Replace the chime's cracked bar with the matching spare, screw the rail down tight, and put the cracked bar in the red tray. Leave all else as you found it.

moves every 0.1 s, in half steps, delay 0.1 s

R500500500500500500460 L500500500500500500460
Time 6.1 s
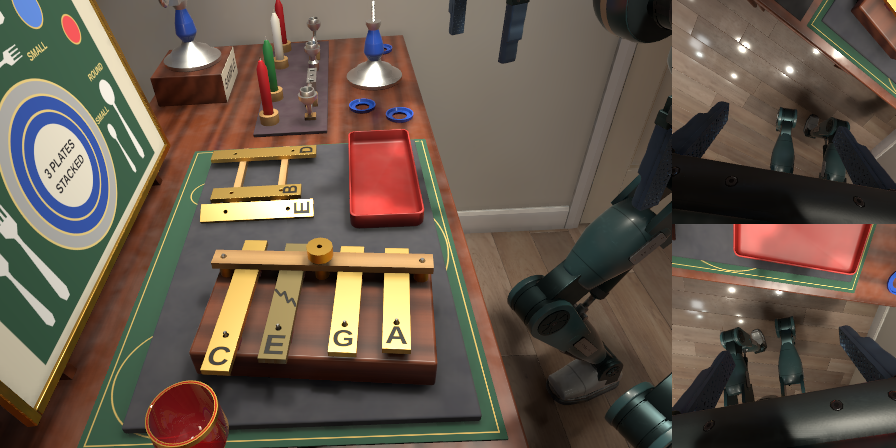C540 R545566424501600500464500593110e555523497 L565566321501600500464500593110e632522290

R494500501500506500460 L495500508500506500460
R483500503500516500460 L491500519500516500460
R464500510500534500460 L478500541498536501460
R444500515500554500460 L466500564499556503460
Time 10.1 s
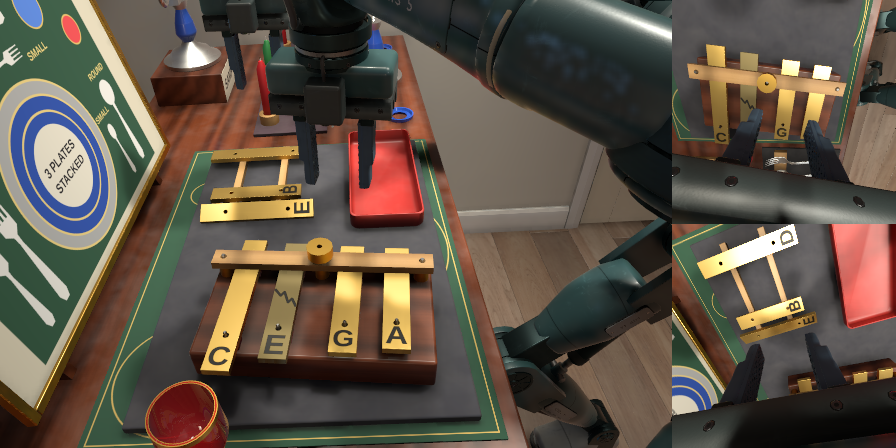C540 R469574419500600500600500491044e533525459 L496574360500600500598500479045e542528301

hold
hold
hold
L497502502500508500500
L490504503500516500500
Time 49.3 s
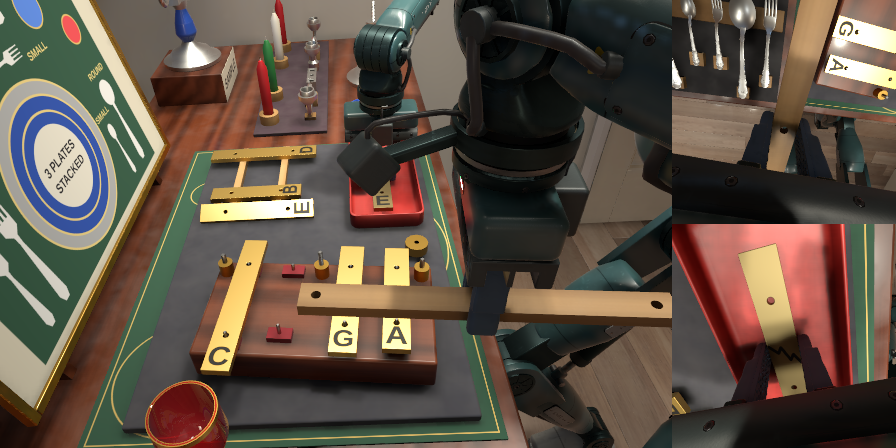C540 R512621427500600500600500499030e552547487 L522574314500600500510500600023e567528255

hold
hold
hold
hold
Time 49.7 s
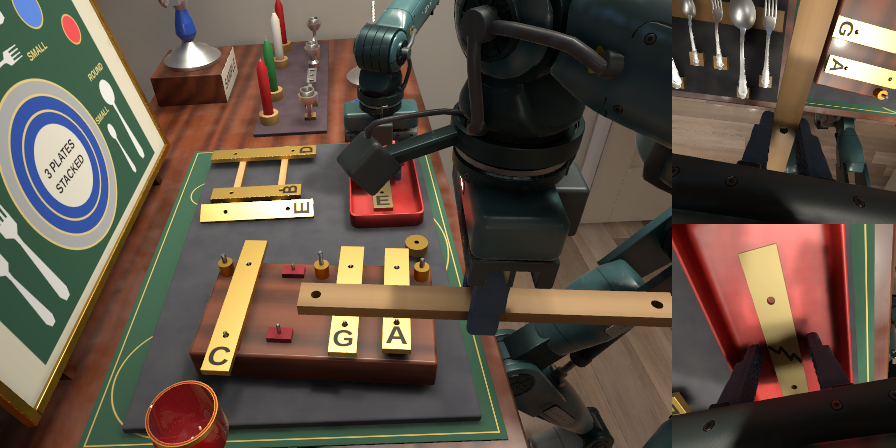C540 R512621427499600500600501499048e552547487 L522574314500600500510500600023e567528255

hold
R500498500
R502492499
R499478498499496498500
R495456496499486498500
R483442491500474500500
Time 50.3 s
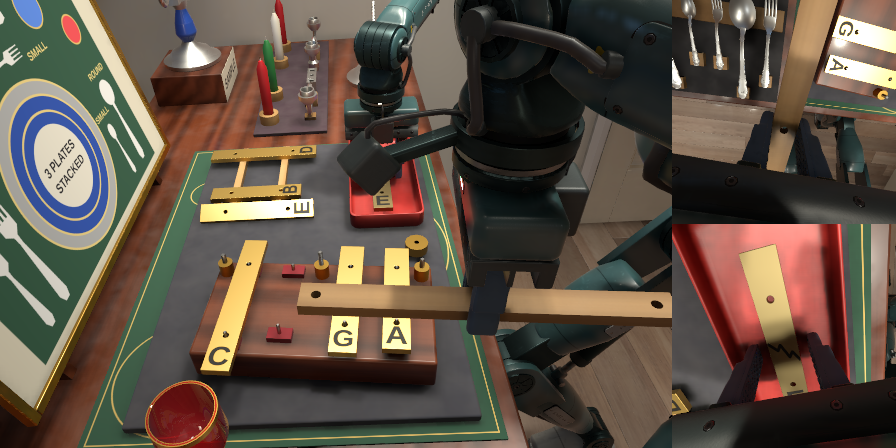C540 R512619427500600500600500500048e552546487 L522574314500600500510500600023e567528255

R466442481502456496500
R446454471505444492500
R428472464508436490500e430464432
R419486462513434490490
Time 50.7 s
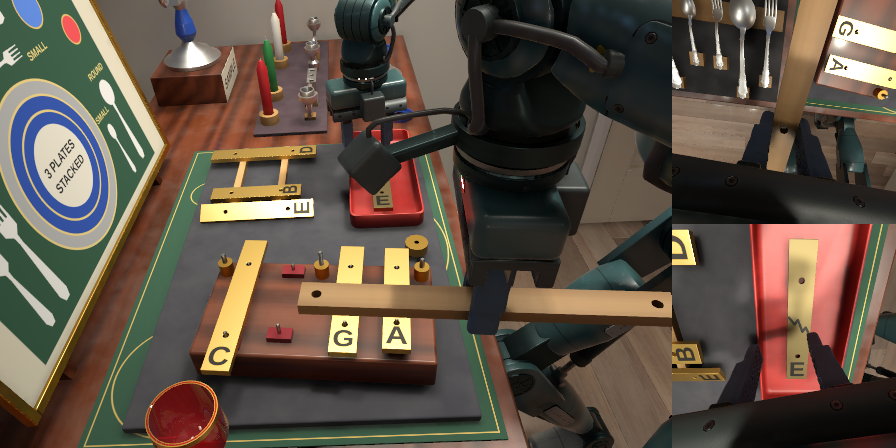C540 R505608424502600502596497528048e547542483 L522574314500600500510500600023e567528255

R415494462517432490500
R415498462518432487500
R414498460517432485500
R414498460519432484500
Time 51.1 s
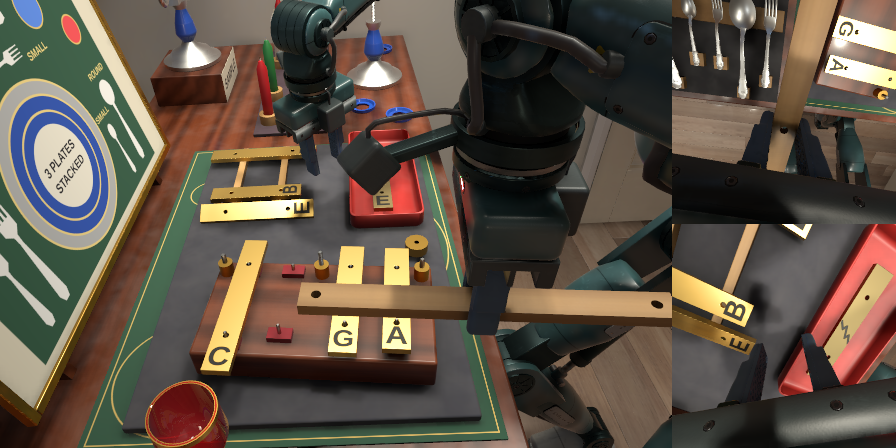C540 R488606416507599515572485568038e531538464 L522574314500600500510500600023e567528255

R415502462519432484500
R419508464517434485500
R427522471516438488500
R443532478515446494500
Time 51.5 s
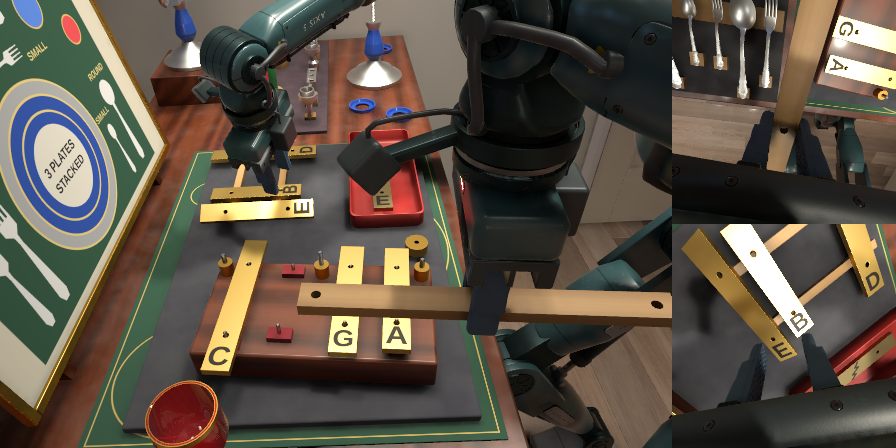C540 R470607408508595530530469590038e520540440 L522574314500600500510500600023e567528255

R463532489511460498500
R480524498505476501500
hold
R497504499501496502500
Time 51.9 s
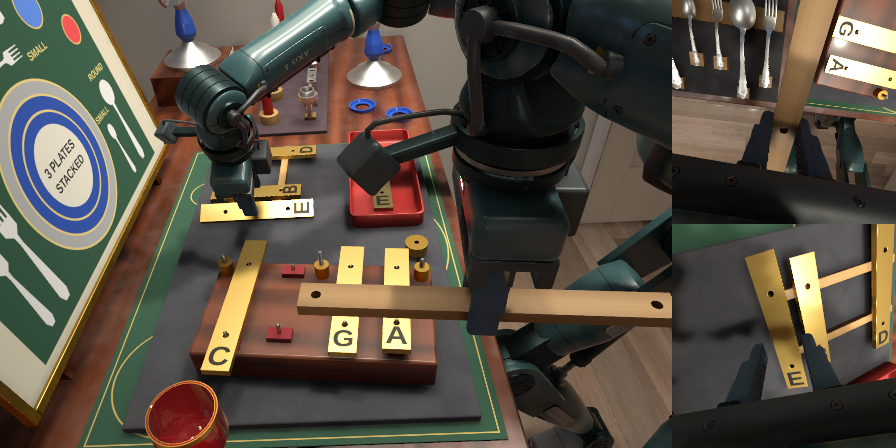C540 R462613404501592539501461592038e518545429 L522574314500600500510500600023e567528255

hold
R500500500
R501502502
R500508504
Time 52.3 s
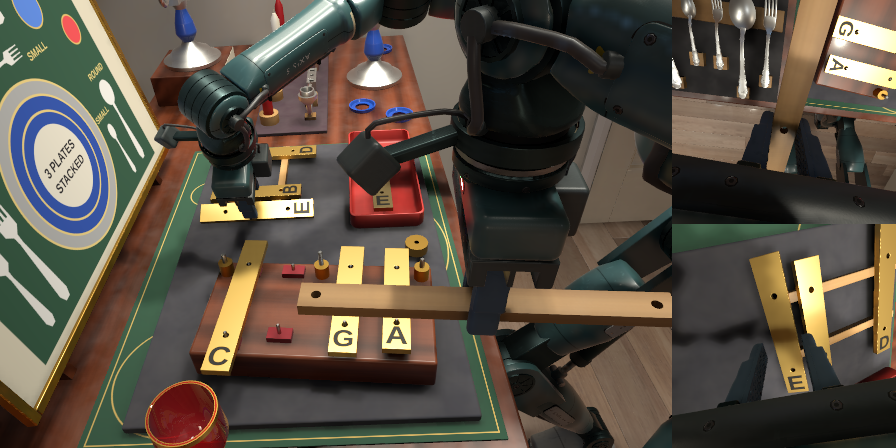C540 R461613404500592539500461592038e518545429 L522574314500600500510500600023e567528255

R501516506
R502524511
R501526513
R500524512
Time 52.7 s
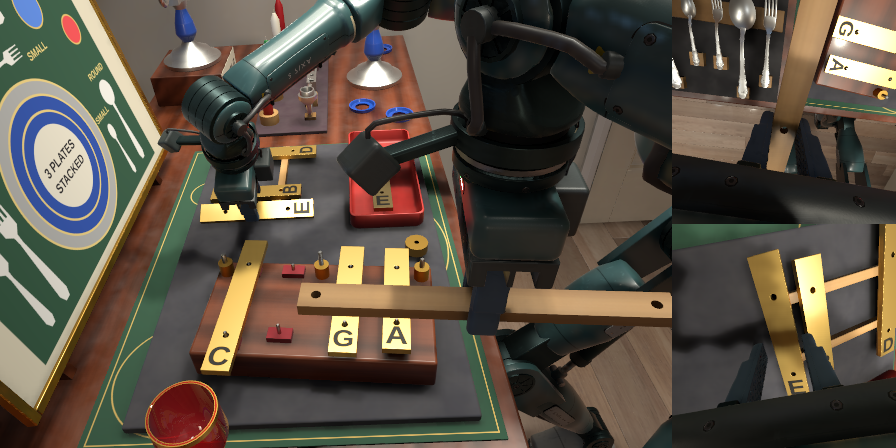C540 R462616405499592539500461592038e518547431 L522574314500600500510500600023e567528255

R501518509
R500512504
R499506503
R500502500
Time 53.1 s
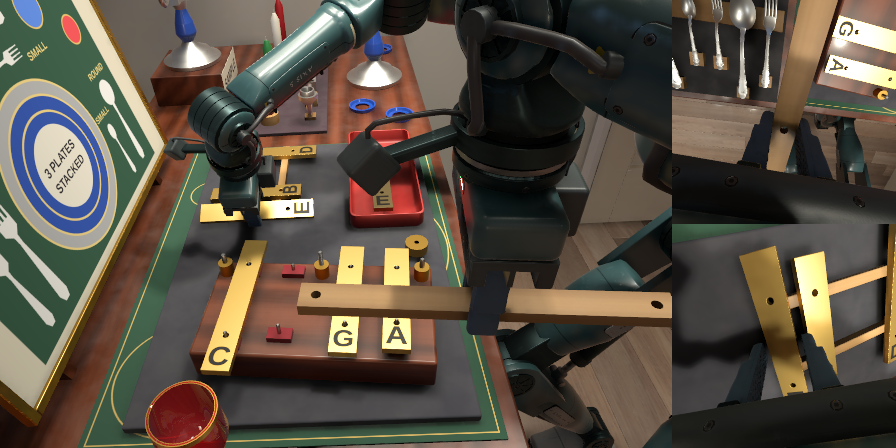C540 R462620407500592539500461592038e518549432 L522574314500600500510500600023e567528255

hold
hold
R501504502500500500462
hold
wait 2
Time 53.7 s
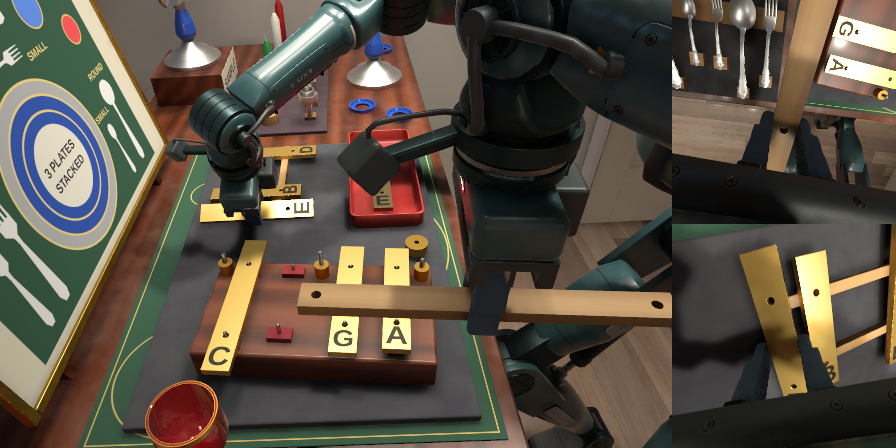C540 R462620407499592539500461592030e518549432 L522574314500600500510500600023e567528255

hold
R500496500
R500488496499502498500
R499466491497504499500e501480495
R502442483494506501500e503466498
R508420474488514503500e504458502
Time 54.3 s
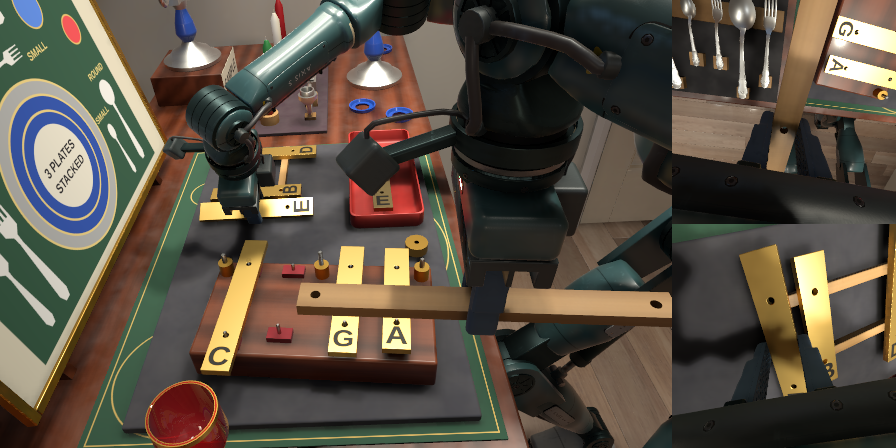C540 R462618407501592538501462592030e518548432 L522574314500600500510500600023e567528255

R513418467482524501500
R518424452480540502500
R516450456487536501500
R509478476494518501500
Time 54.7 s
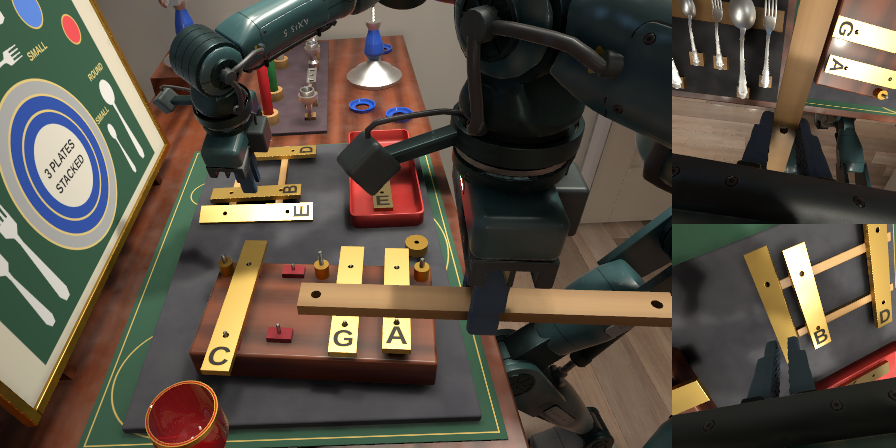C540 R464602400504596527518472594005e519540432 L522574314500600500510500600023e567528255

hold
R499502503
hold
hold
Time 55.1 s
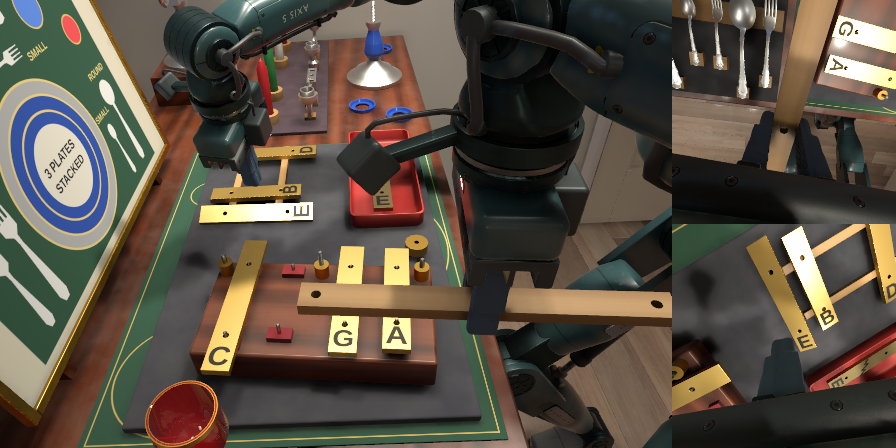C540 R465599397506597524526475593000e519539431 L522574314500600500510500600023e567528255

R498506504496496500540
R496514509491492501500
R491526519487488501500
R486536524480482502500
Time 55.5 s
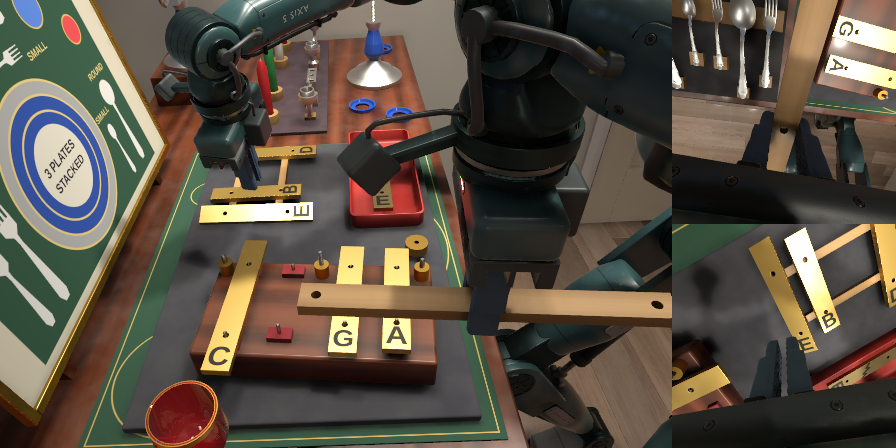C540 R465600398505597522523478595012e519539433 L522574314500600500510500600023e567528255

R484542528476478503500
R485542530476478503500
R488540523480482502500
R490536515486486504500
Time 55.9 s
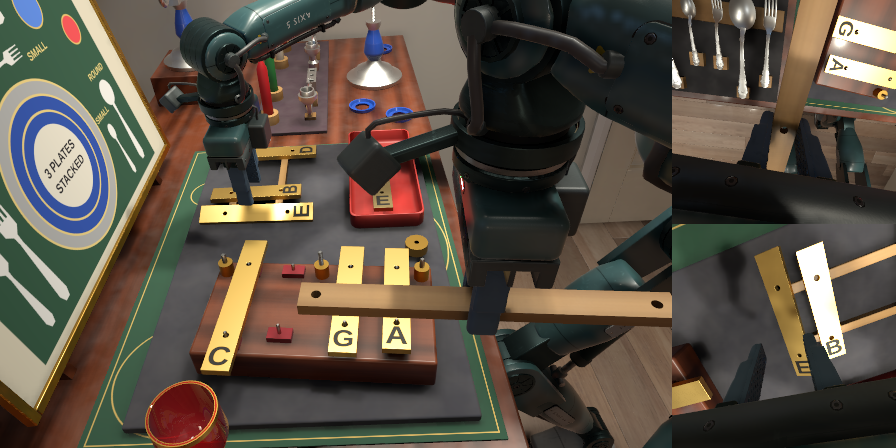C540 R462608403502600507510493599040e521544444 L522574314500600500510500600023e567528255

R495526508492492502500
R498516504
R500508500
R500502500
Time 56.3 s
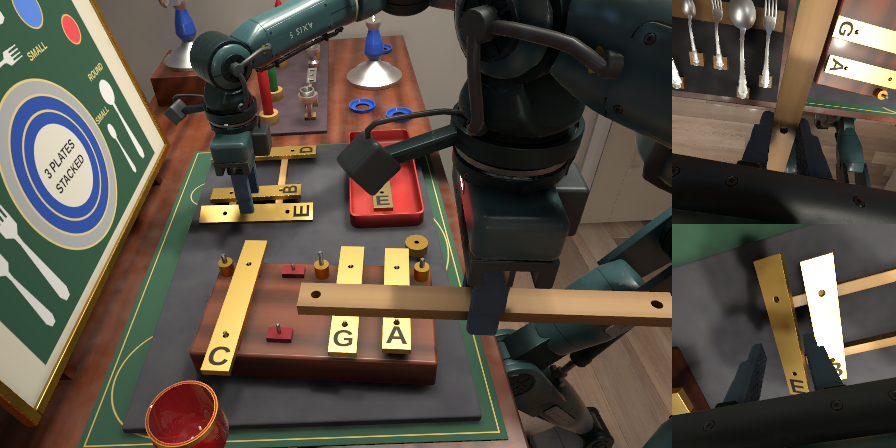C540 R460614405500600500503500600040e521548448 L522574314500600500510500600023e567528255

hold
hold
hold
R501506502
R501512502
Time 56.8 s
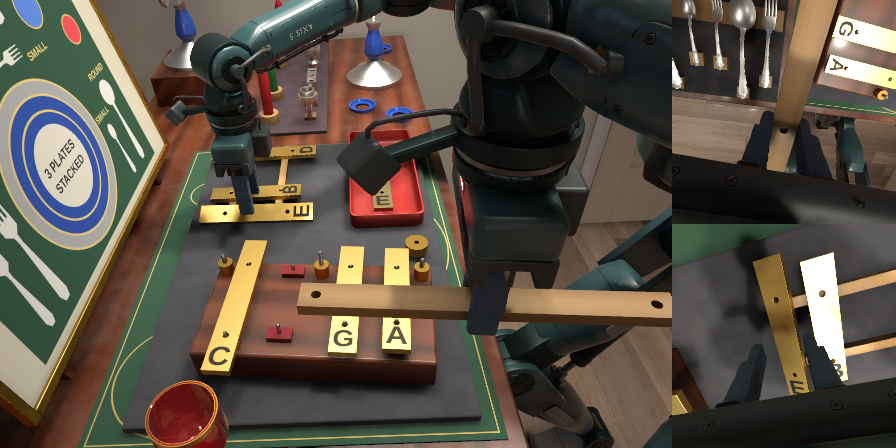C540 R460614405500600500503500600040e521548448 L522574314500600500510500600023e567528255

R501518502
R500522500
R500524500
R501520497
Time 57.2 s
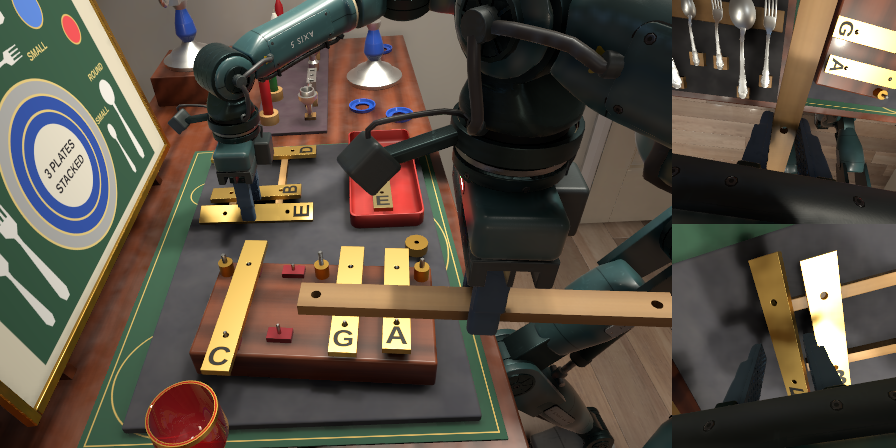C540 R461618406500600500503500600040e521549448 L522574314500600500510500600023e567528255

R499512494
R499508491
R500506488
R502506487
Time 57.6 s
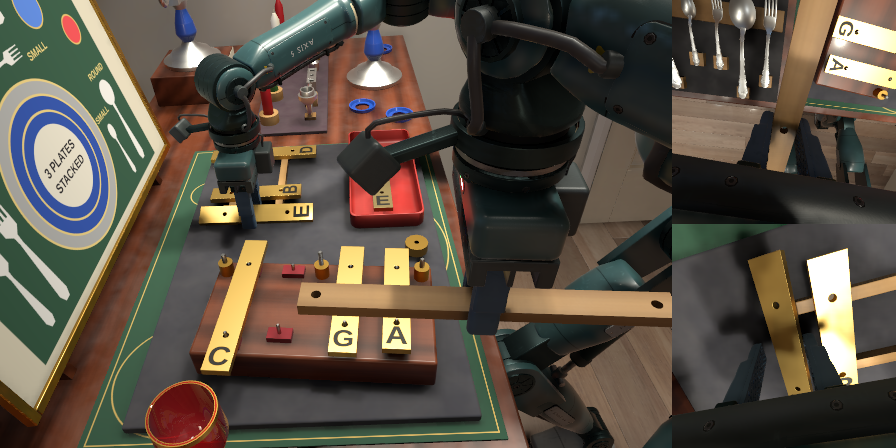C540 R461621405500600500503500600040e521551447 L522574314500600500510500600023e567528255

R502506487
R501506490
R503506494
R503506498
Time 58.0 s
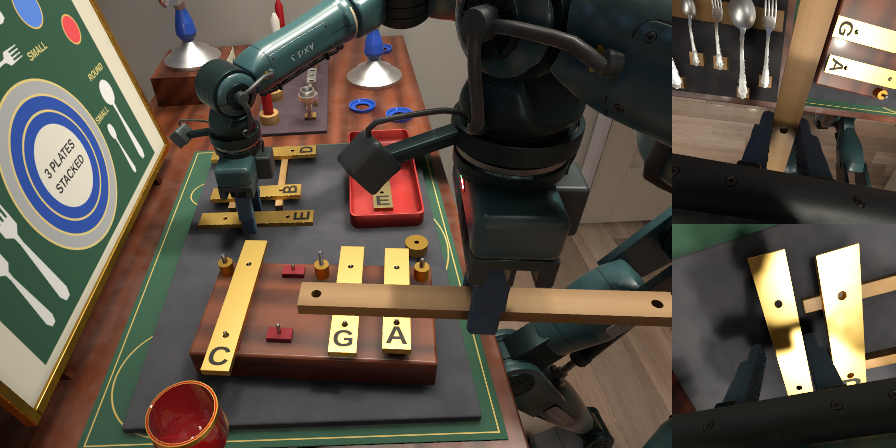C540 R461622403500600501504499600041e520551446 L522574314500600500510500600023e567528255

R505504501
R505502504
hold
R499500503
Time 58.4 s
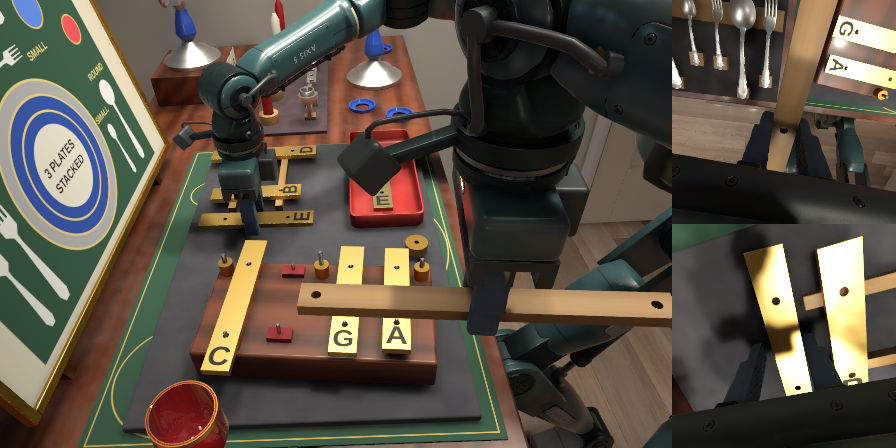C540 R462623403500600500503500600040e521552446 L522574314500600500510500600023e567528255

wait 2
R501500502500500500460
R500500504
R500500504
hold
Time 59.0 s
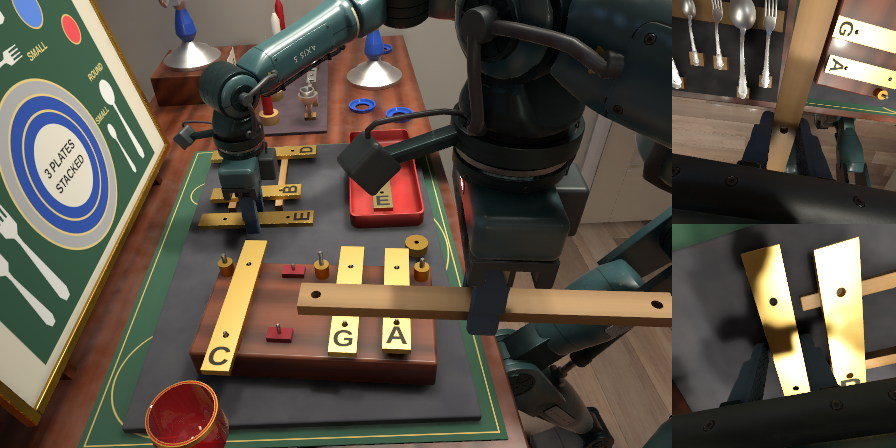C540 R462623404500600500503500600031e521552447 L522574314500600500510500600023e567528255

hold
R500490500
R502476499500502500500
R501446495500506500500
R505422488500510500500
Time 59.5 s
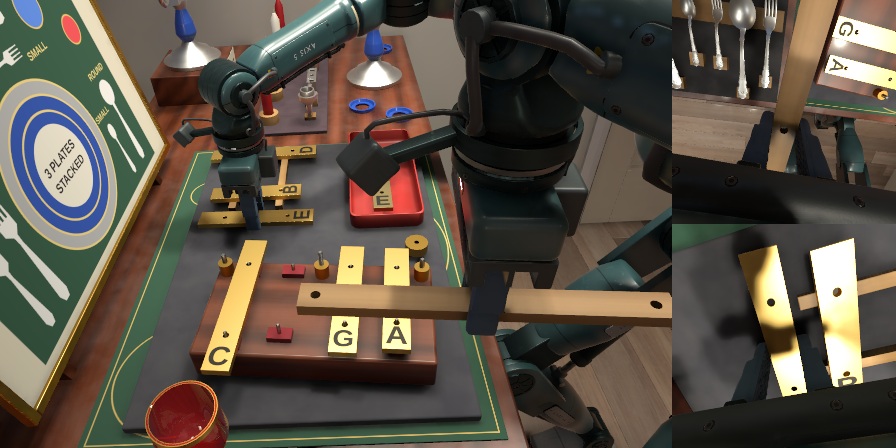C540 R462620404500600500504500600030e521549447 L522574314500600500510500600023e567528255

R510404473498522501500
R515404459498538501500e502448483
R520422439500552500500e500452468
R523444428500562500500
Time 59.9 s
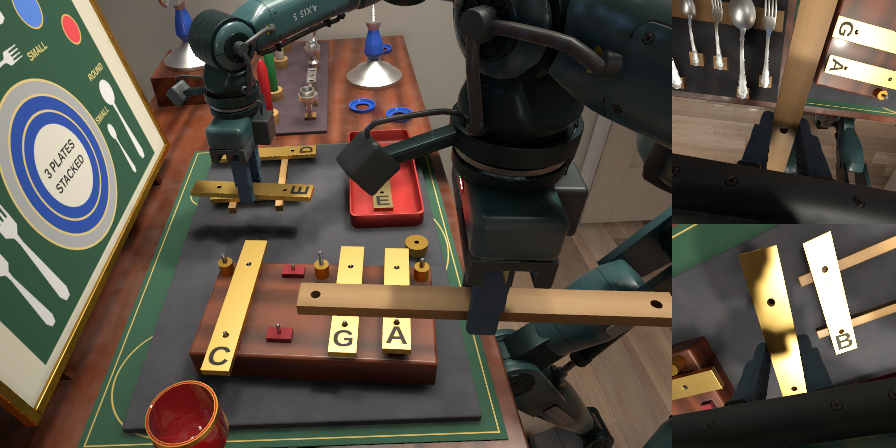C540 R463604399500600500520501598030e522542446 L522574314500600500510500600023e567528255

R524468423500568500500
R524480423500570500500
R526492422500572500500
R526496422498572501500
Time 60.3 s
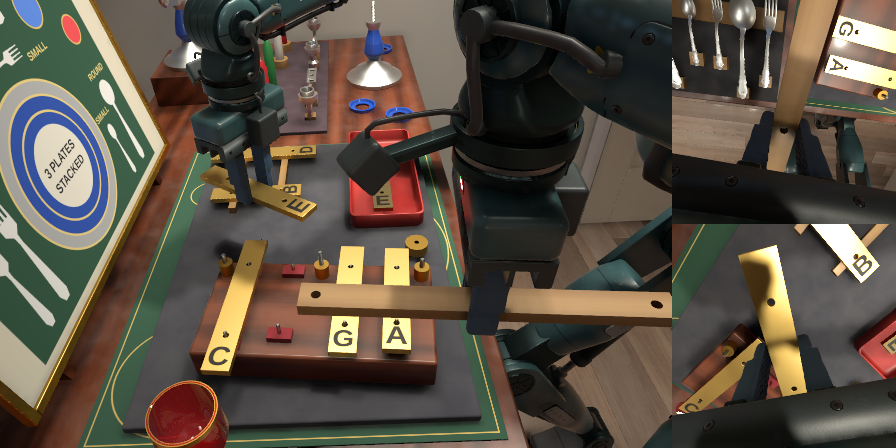C540 R468596384500600501562500578030e521537437 L522574314500600500510500600023e567528255

R526498422498572501500
R525498420498572501500
R523500421498570501500e499490440
R524504426498566501500e502490441
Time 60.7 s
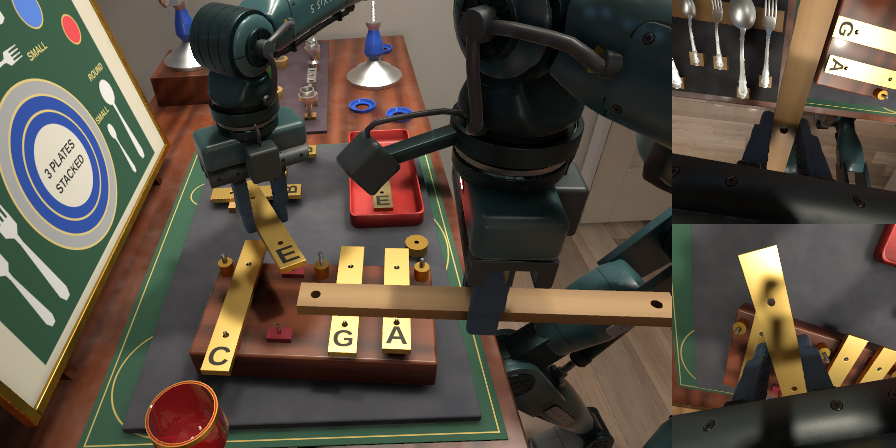C540 R474595367500600500593500537030e520535426 L522574314500600500510500600023e567528255

R520514439500558500500
R515524451499546498500
R508532470498528501500
R505534485498514501500
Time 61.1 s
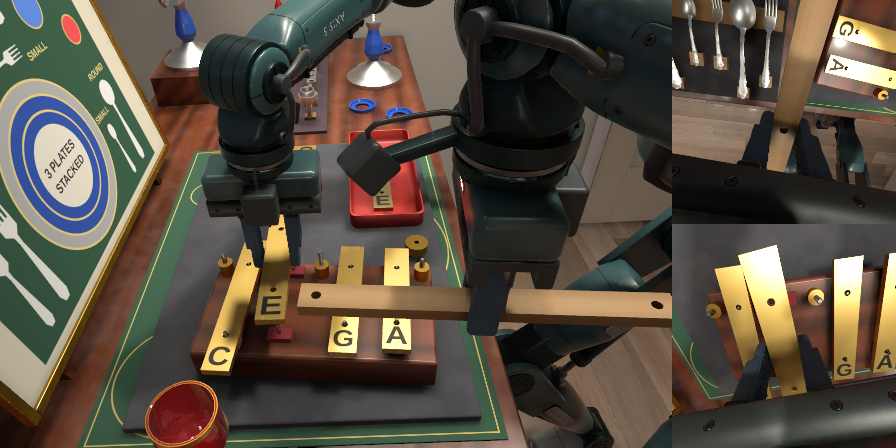C540 R478599354500600500600500496030e520535415 L522574314500600500510500600023e567528255

R502528496
R500516500
R500506500
hold
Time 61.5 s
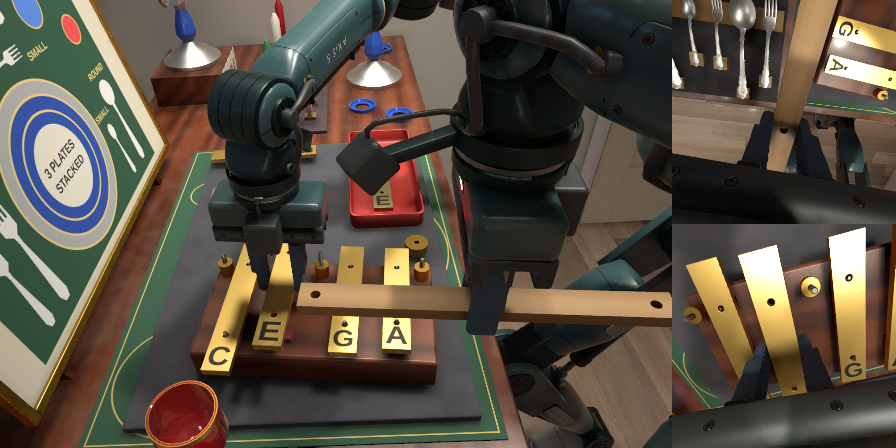C540 R478605352500600500599500490030e519538414 L522574314500600500510500600023e567528255

hold
hold
R501498502
R501500502
R501504502500502500500
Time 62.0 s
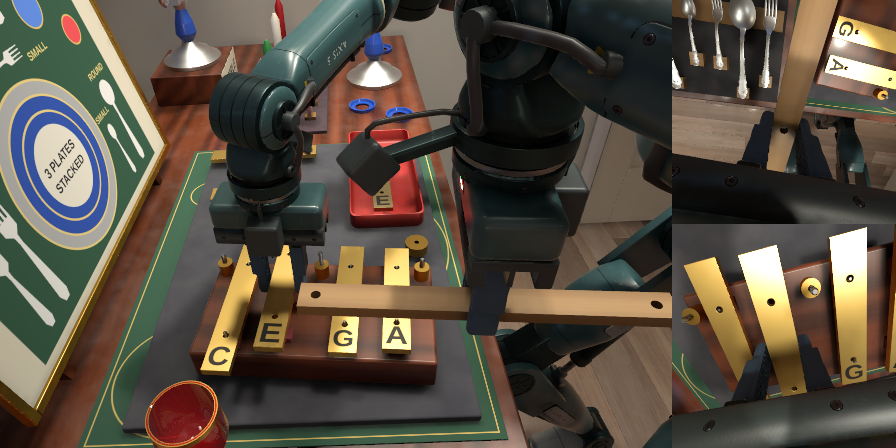C540 R479605352500600500600500490030e519538414 L522574314500600500510500600023e567528255

R500506500
R500508500
R500508500
R500508500
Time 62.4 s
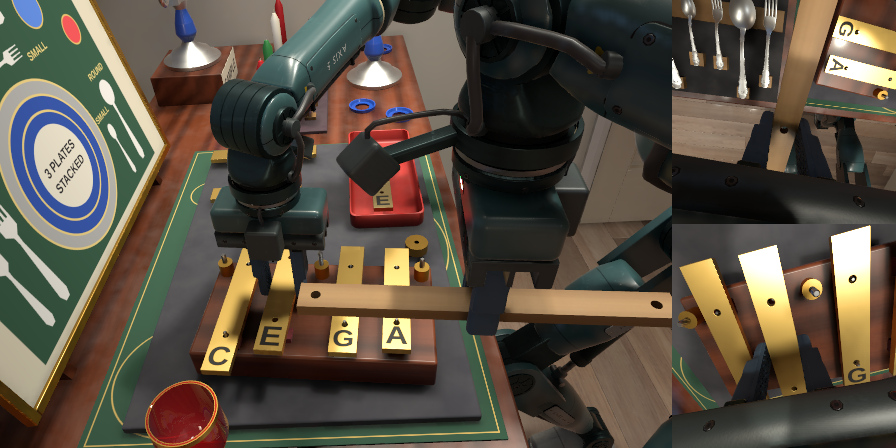C540 R479607352500600500599500489030e519539414 L522574314500600500510500600023e567528255

R500508500
R500508500
R500508500
R498508501
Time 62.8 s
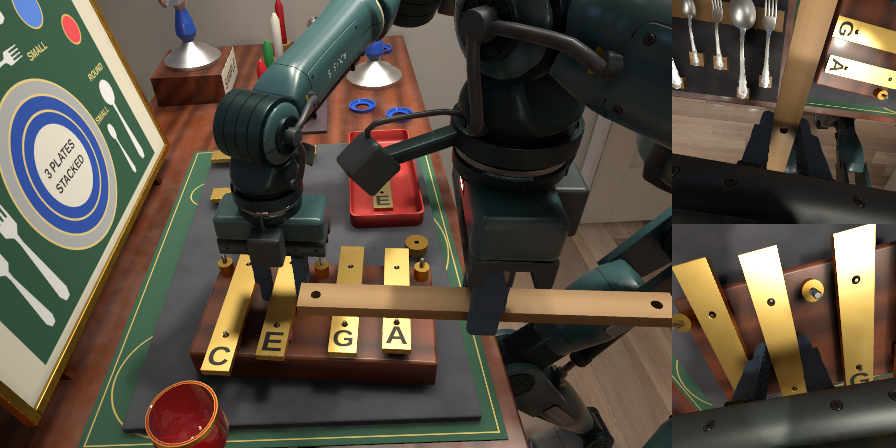C540 R479609352500600500599500489030e519540414 L522574314500600500510500600023e567528255

R498508501
R498506501
hold
hold
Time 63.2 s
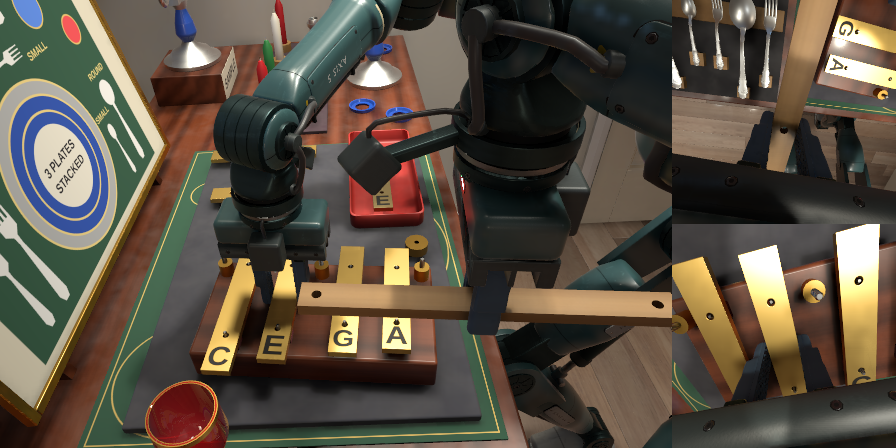C540 R479610352500600500599500489030e519541414 L522574314500600500510500600023e567528255

R500498500500500500500
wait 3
R500500500500500500513
hold
hold
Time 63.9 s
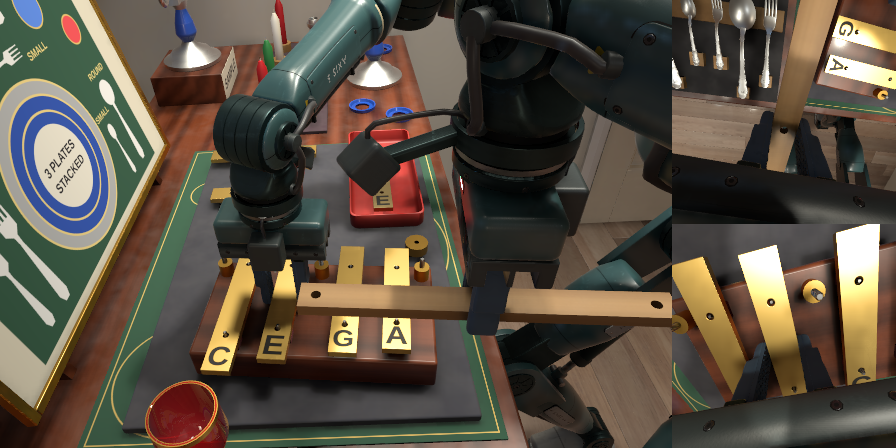C540 R479610352500600500599500489033e519541414 L522574314500600500510500600023e567528255

hold
hold
R500496500
R500490500
R501468502
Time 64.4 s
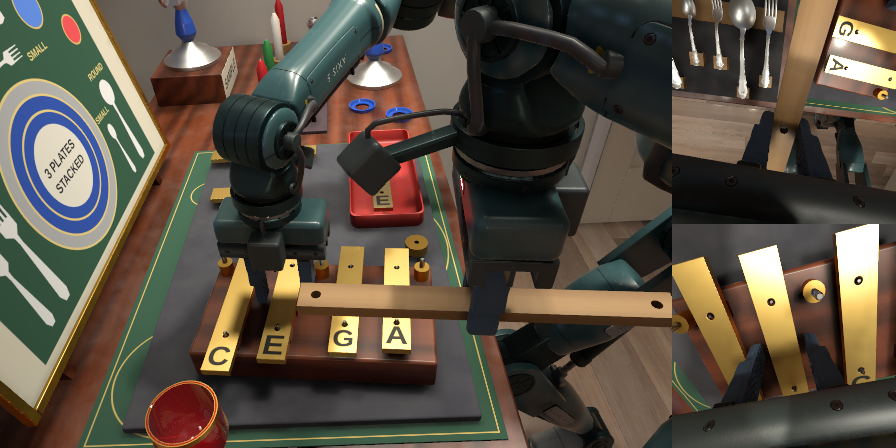C540 R479610352500600500599500490043e519541414 L522574314500600500510500600023e567528255

R500448504
R500426507
R499412514500500500540
R496404533500500500540 L493500509
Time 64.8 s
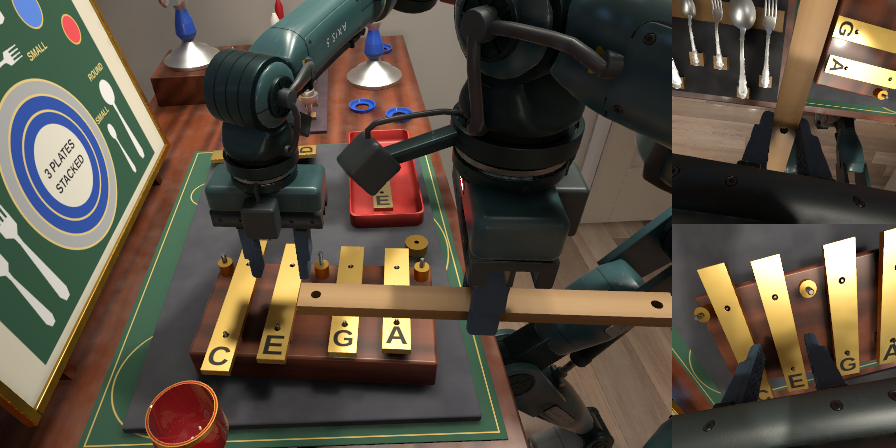C540 R478595354500600500599500489048e520534416 L522574314500600500510500600023e567528255

R494406550500500500540 L487500522
R492420570500500500540 L473500544
R490436585500500500540 L459498564
R486456599500500500535 L446500581
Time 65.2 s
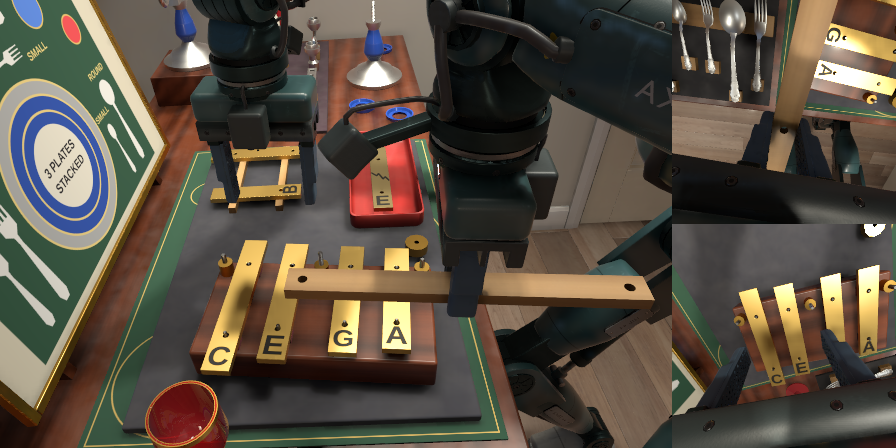C540 R477580365500600500599500490079e522527423 L518574320500600500510500600023e563527259

R486472606e517484576 L441500588e440490584
R486484610 L440502591e445492593
R484490611 L442504590e453498593
R484496614 L441514588e456508595
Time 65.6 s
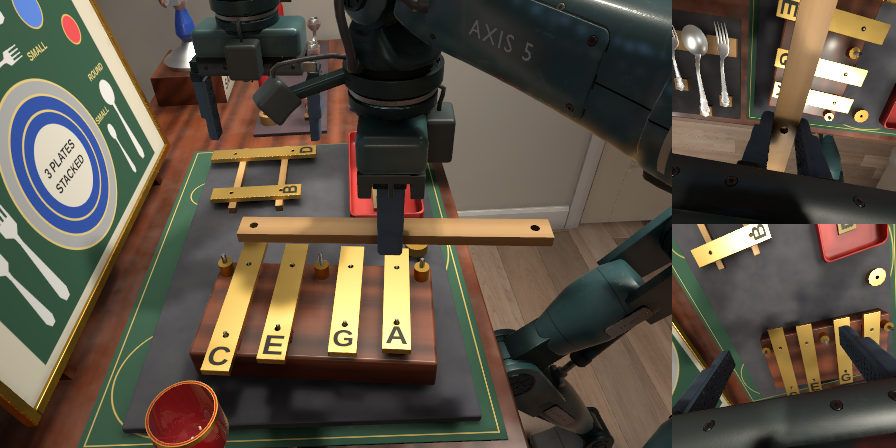C540 R474574387499600500599500490110e526524439 L506574339501600499510500600023e551526276

R484498611 L441524586e461516595
R487500608 L446540578e467526589
R487500600 L453556570e472534579
R488500579 L463574555e478542562
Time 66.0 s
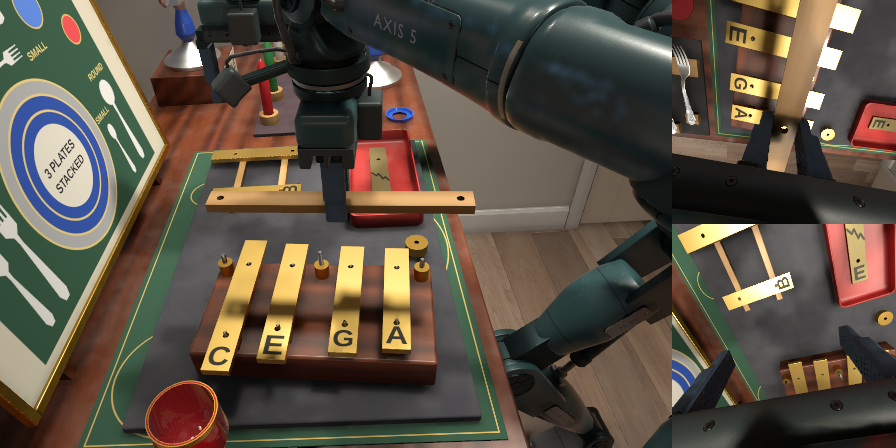C540 R471574410500600500599500490110e530526454 L494580356500600500510500600023e543529296

R492500553 L472584540e481546543
R496500525 L483582522e486544524
L490568511e492534510
R500500500 L497546502
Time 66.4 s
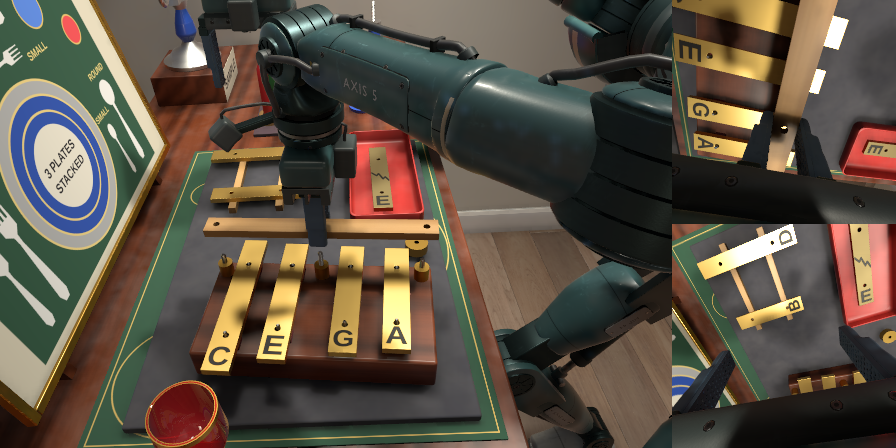C540 R469574419500600500599500490110e532527460 L489597363500600500510500600023e539538306

L500524500
L500510500
hold
hold
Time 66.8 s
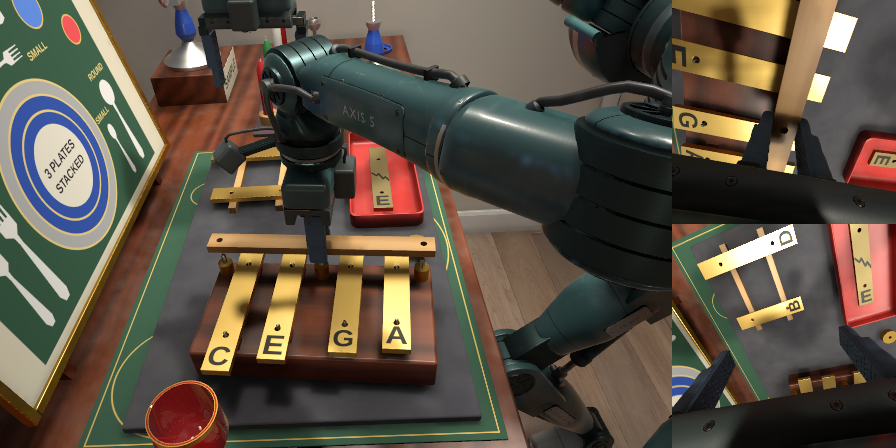C540 R469574419500600500599500490110e532527460 L489602364500600500510500600023e538541306

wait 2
L501502497
L501506497
L499510498
L500510500
L501510502
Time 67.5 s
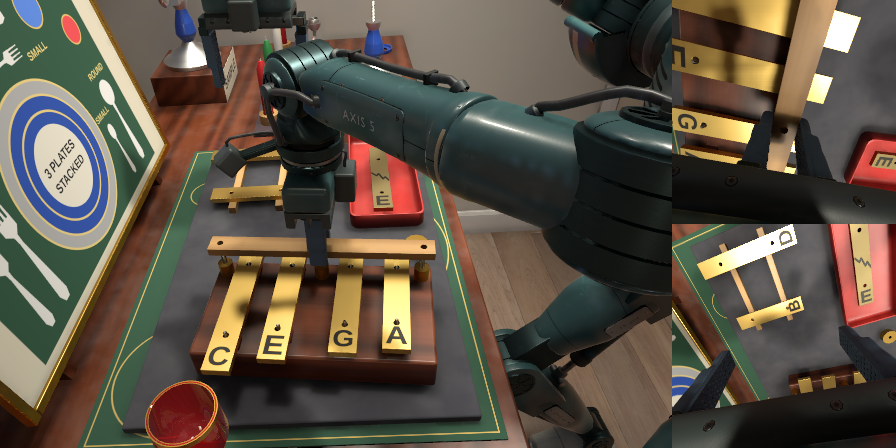C540 R469574419500600500599500490110e532527459 L489603363500600500510500600023e538542306

L500510500
L500512500
L500510500
L500510500
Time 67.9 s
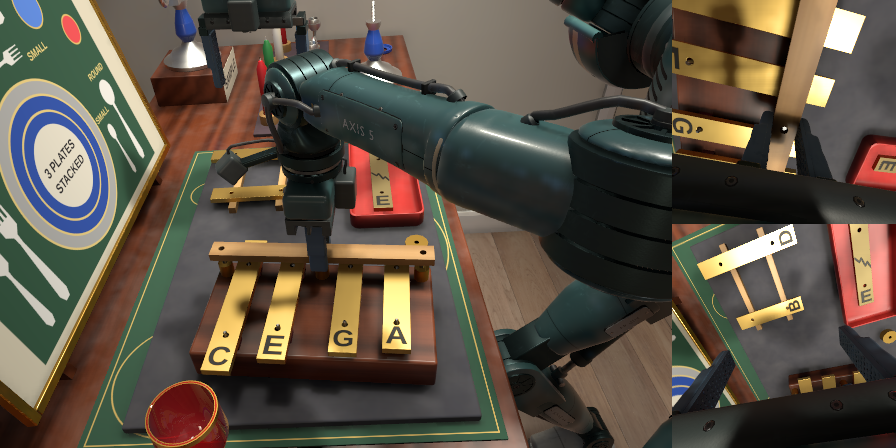C540 R469574419500600500599500490110e532527459 L489605363500600500510500600023e537543306

L500510500
L500512500
L500512500
L500510500
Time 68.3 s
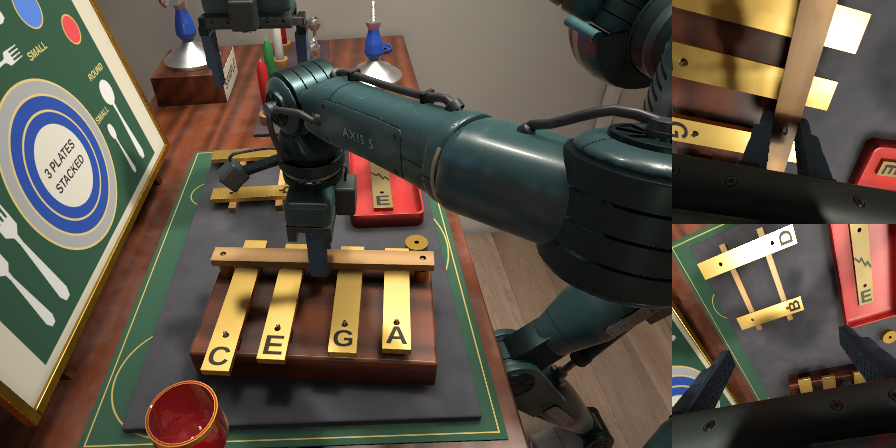C540 R469574419500600500599500490110e532527459 L489607363500600500510500600023e537544306

L500508500
hold
hold
L500500500
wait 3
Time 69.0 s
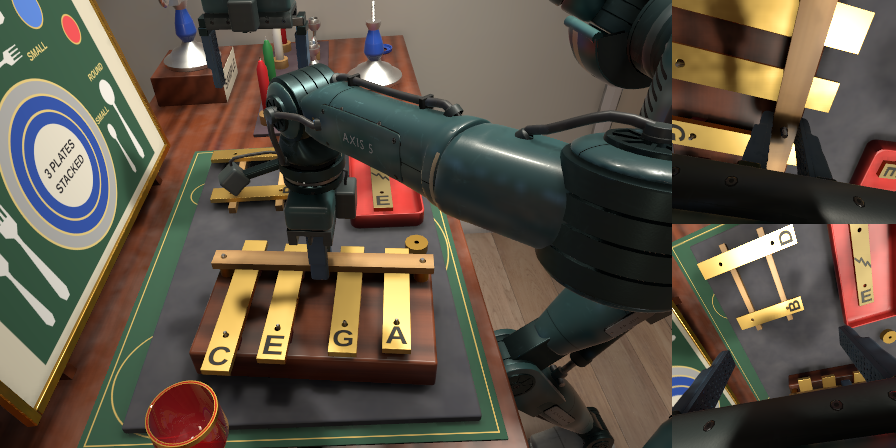C540 R469574419500600500599500490110e532527459 L489608363500600500510500600023e537545306

L500500500500500500522
hold
hold
hold
hold
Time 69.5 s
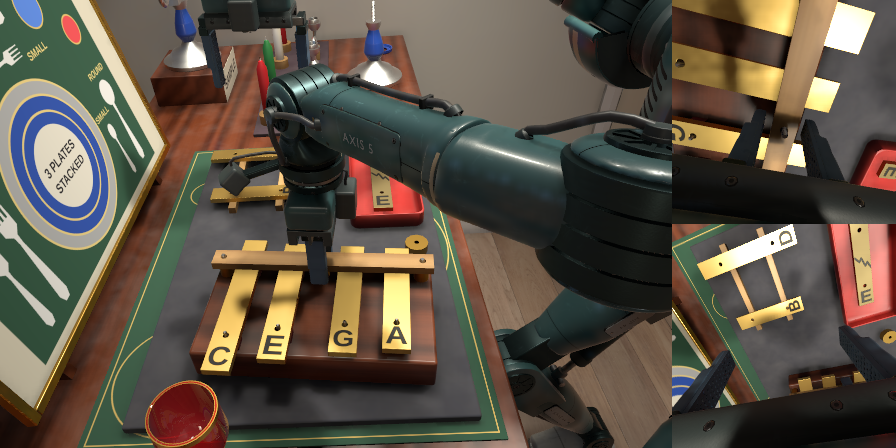C540 R469574419500600500599500490110e532527459 L489608363500600500510500600043e537545306

hold
hold
L500494500
L501484502500496500500
L509464507500488500500
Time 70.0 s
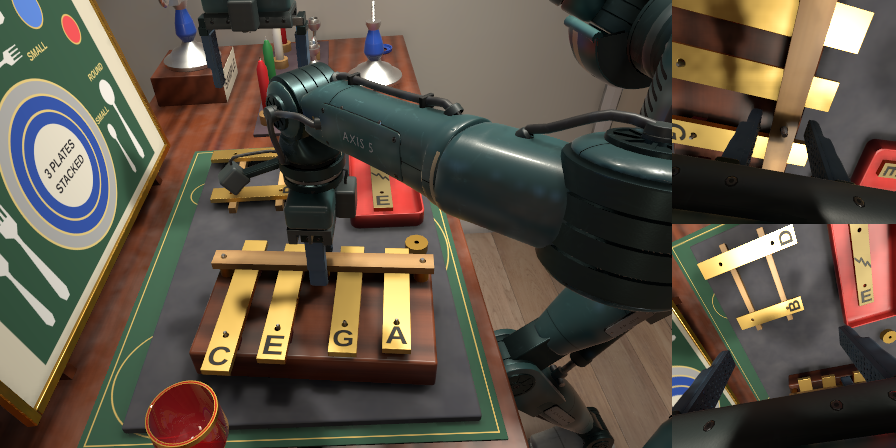C540 R469574419500600500599500490110e532527459 L489608363500600500510500600045e537545306

L522450513500476500500
L545452525500456500500
L564466537502442499500e508462498
L580482548502434499500e509462504
